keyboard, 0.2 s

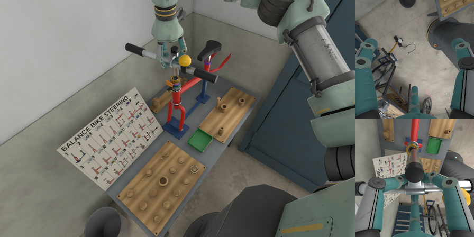R -42 407 526, 0 100 0, 48 0 -88, 29, tips 0 -20 144, 18 9 144, -24 14 146. L -306 304 -157, 0 100 0, 57 0 82, 142, tips 0 82 147, 71 -41 147, -71 -41 147. Base. Camera 897, -3 82 57, 100 3 0

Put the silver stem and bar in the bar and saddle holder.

R> d12 f6 s8 q8 x15
